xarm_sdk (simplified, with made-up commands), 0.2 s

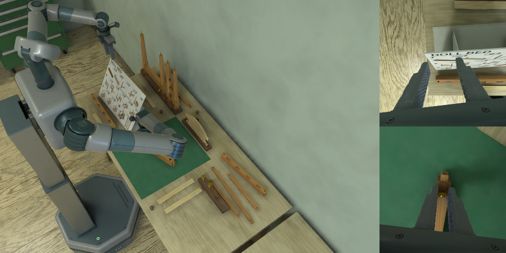R 430 -72 822, 0 0 -100, 94 33 0, 17. L 501 482 1080, 1 0 -100, 14 -99 0, 48. Base. Camera 5 -1095 2448, 35 49 -80, 83 -56 2
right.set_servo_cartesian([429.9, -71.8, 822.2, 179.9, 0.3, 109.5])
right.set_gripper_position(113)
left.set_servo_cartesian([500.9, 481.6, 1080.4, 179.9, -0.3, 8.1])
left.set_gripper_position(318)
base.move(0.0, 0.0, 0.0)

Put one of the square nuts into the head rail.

right.set_servo_cartesian([430.3, -71.9, 820.3, 179.9, 0.3, 109.5])
right.set_gripper_position(0)
left.set_servo_cartesian([501.0, 481.7, 1080.3, 179.9, -0.3, 8.1])
base.move(-0.1, 0.2, 0.0)
